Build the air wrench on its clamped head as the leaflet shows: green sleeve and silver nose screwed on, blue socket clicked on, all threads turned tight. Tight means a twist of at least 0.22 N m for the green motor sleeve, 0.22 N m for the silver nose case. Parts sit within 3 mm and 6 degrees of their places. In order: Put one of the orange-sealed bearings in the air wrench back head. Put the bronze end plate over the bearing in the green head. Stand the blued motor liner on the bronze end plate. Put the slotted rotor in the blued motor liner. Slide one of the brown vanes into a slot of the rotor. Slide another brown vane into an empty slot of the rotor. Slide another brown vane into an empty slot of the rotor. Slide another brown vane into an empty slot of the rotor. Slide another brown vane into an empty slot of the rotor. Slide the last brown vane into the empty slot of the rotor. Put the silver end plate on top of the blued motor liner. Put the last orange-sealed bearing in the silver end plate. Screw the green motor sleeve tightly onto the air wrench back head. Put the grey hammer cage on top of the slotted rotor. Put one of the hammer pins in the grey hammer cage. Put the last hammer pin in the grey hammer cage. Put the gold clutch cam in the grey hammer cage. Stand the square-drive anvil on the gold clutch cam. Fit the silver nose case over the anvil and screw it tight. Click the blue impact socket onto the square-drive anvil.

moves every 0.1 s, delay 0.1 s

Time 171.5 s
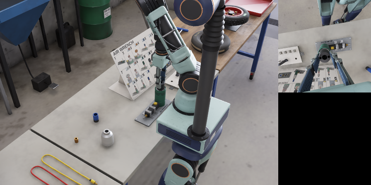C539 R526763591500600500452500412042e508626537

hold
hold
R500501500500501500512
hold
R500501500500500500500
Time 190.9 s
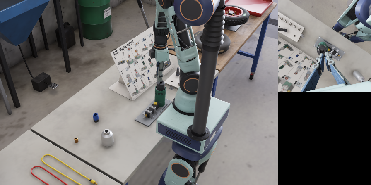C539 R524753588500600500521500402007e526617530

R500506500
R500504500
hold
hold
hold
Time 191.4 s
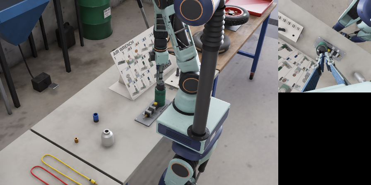C539 R524755588500600500521500402007e523618532

R500504500
R500508500
R500509500
R501506500
R500503500
R500501500
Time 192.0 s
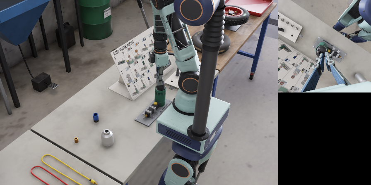C539 R524759588500600500521500402007e521619534

hold
hold
R500501500500500500510
hold
hold
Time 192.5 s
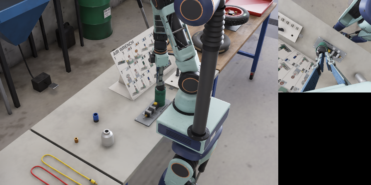C539 R524759588500600500521500402013e521619534

hold
hold
hold
R500496500500500500524
R499491499
R496489497
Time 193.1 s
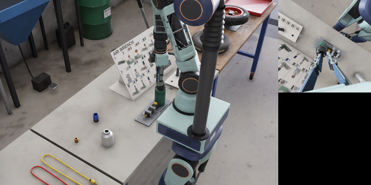C539 R524757588500600501521501402024e522619533

R491491494
R480496487
R469500481500498500500
R461503475500496500500
R456506472500495500500
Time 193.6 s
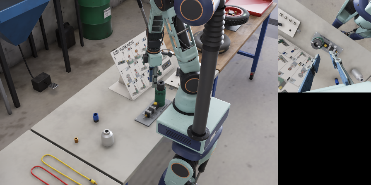C539 R513755582500600501523501403040e524617527

R455508471500494500500
R454509472499493500500
R454509472499492501500
R455509472499491501500
R455510472500490501500
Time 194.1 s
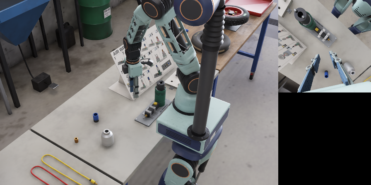C539 R489759566501600501535500406040e515620518

R454511471500490501500e478512483
R455511471499490501500e478514483
R455511472499489501500
R455511473499489501500
R455512472500489501500
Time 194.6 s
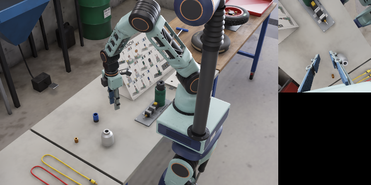C539 R464765551501600501553500415040e503628509

R455513472500490501500
R455513472499491501500
R455514473499491501500
R456515474500492501500
R456518473500494501500
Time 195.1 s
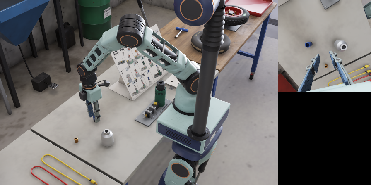C539 R440772536501600500567500426040e491638501

R458519474500495501500
R464521478499496501500
R471523482
R482520490500499501500
R491514495
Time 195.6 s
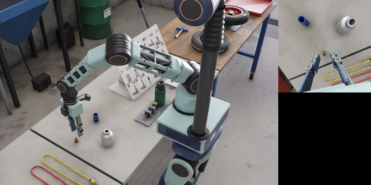C539 R421784524501600500572499431040e480654496

R498506499
R500502501
hold
hold
hold
hold
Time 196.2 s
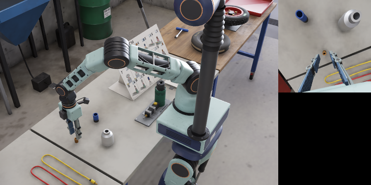C539 R420786523500600501573500431040e478657495

hold
R500504500
R500508500
R499512500
R499514501500500501500
R500512501
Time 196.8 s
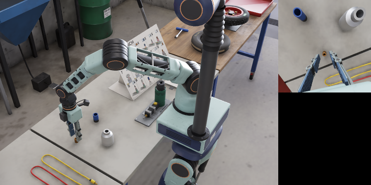C539 R419790523500600500573500431040e477659495

R500507500
R500503499
hold
hold
hold
R500500500500500500460
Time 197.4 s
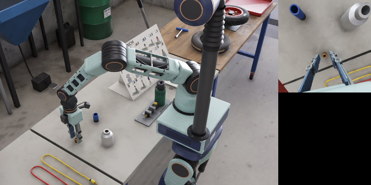C539 R420793523500600501573501431040e476661496

hold
hold
hold
hold
hold
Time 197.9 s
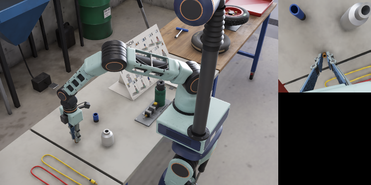C539 R420793523500600501573501431017e476661496

hold
hold
R500494500
R501488501
R508481505
R517477511
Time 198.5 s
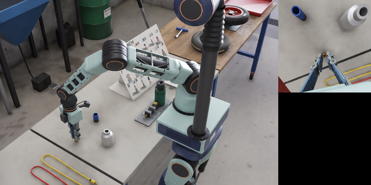C539 R420791523500600501573501431017e477659496

R527474518
R535475523
R540477526e520471511
R542479527
R543481527
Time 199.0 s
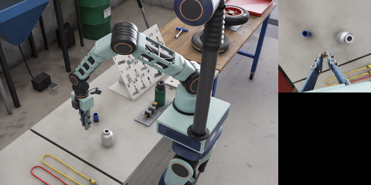C539 R435778533499600500573501431017e486644501

R543483527
R543483528
R543484527500499499500
R543484528
R543485528
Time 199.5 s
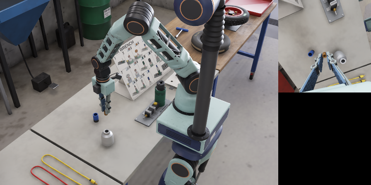C539 R458768548499600500573501432017e500630510

R543485528
R542486528
R542486528
R543486528
R544486528
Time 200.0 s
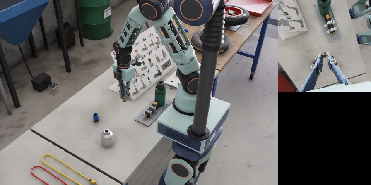C539 R482760563499600500573501432017e514621519

R543486528
R544487529
R544488530
R543488529
R543489529
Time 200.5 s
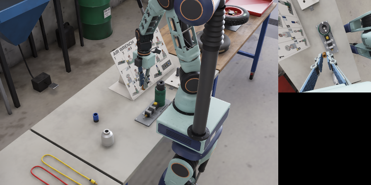C539 R506753578499600500573501432017e529615526

R539491526
R533495522
R522499516
R513502510
R505502504
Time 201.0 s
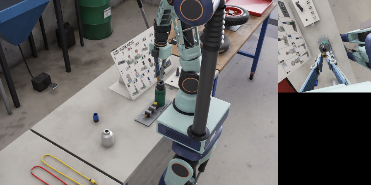C539 R524749590499600500573501432017e534615531

R501501501
hold
hold
hold
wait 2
R501505500
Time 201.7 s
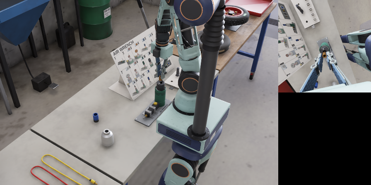C539 R526750591500600500573500432017e533615532

R501510500
R501511500
R501510500
R500511500
R500511501
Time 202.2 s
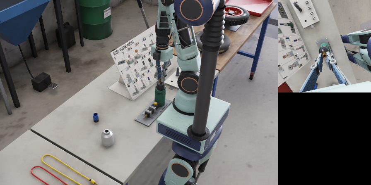C539 R526755591500600500573500432017e529617535

R500509500
R500506500
hold
hold
hold
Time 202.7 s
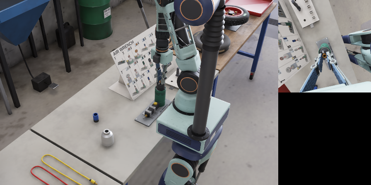C539 R526758591500600500573500432017e525618538

R500500499500499500513
hold
R500500500
hold
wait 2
R500495500
